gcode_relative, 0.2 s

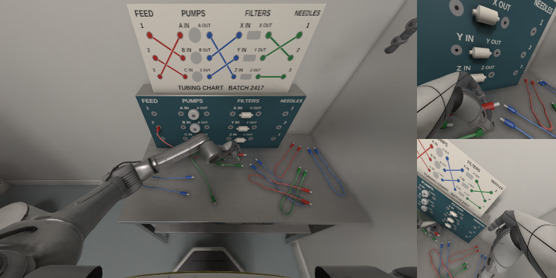R 412 -384 611, 0 0 -100, 100 0 0, 73, tips 9 -10 133, 17 112 134, 7 47 80, -11 44 71. L 587 -176 89, -10 -70 -71, -99 13 0, 3, tips 17 -36 122, 19 -62 123, 7 -48 67, -11 -47 60. Base. Head 0 46. Camera 136 -3 686, 69 0 -72, 0 -100 0

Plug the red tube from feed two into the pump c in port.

T1 G91 G1 X0.0 Y0.0 Z0.0 A0.0 B0.0 C0.0 S74.0
T2 G91 G1 X13.5 Y-4.3 Z39.8 A1.6 B-0.2 C0.2 S0.0
